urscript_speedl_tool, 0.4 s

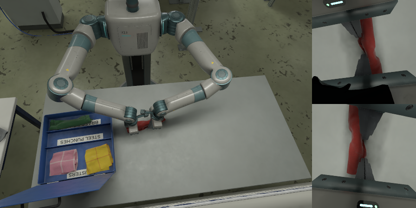R -85 1151 394, 7 100 1, 19 0 -98, 1. L 6 1143 420, -20 98 -3, -16 0 99, 0. Base. Camera 2045, 3 89 45, 100 -4 0

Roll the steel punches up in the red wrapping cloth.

speedl(in_tool([0.000, 0.000, 0.000, 0.00, 0.00, 0.00]), a=5) # right
rq_move(255) # right
speedl(in_tool([-0.002, 0.028, 0.001, 0.00, 0.00, 0.00]), a=5) # left
rq_move(255) # left
set_base([0.000, 0.000, 0.000])
